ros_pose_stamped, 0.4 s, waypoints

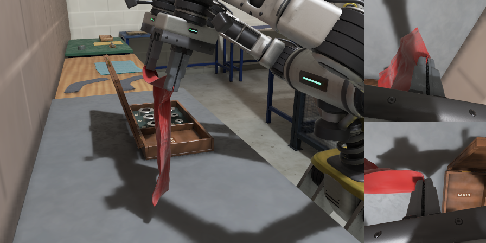R 499 -118 310, 31 0 -95, 27 -96 9, 2. L 496 111 311, 31 1 -95, 93 19 30, 2. Base. Camera 639 755 470, -23 -91 -34, -97 25 -2
right_pose: {position: {x: 0.4995, y: -0.1176, z: 0.3098}, orientation: {x: 0.978, y: 0.141, z: 0.153, w: 0.022}}
right_gripper: {position: 0.0018}
left_pose: {position: {x: 0.4965, y: 0.1110, z: 0.3112}, orientation: {x: 0.630, y: 0.761, z: 0.104, w: 0.116}}
left_gripper: {position: 0.0019}
base: {forward: 0.0000, left: 0.0000, turn_left: 0.000}

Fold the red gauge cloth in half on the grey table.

right_pose: {position: {x: 0.4993, y: -0.1168, z: 0.3088}, orientation: {x: 0.978, y: 0.141, z: 0.153, w: 0.022}}
right_gripper: {position: 0.0002}
left_pose: {position: {x: 0.4970, y: 0.1116, z: 0.3120}, orientation: {x: 0.629, y: 0.761, z: 0.104, w: 0.116}}
left_gripper: {position: 0.0025}
base: {forward: -0.0003, left: 0.0000, turn_left: 0.000}
